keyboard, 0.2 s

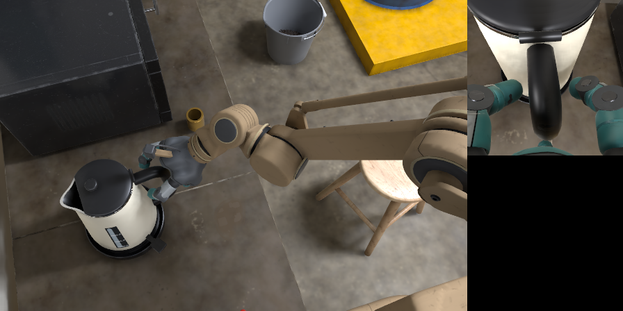R -154 871 362, -72 67 -19, 7 34 94, 87, tips 0 -38 120, 35 20 122, -72 42 118. Camera 1890, 0 90 43, 100 0 0

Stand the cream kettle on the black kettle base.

> x1 index -3 -1 -2
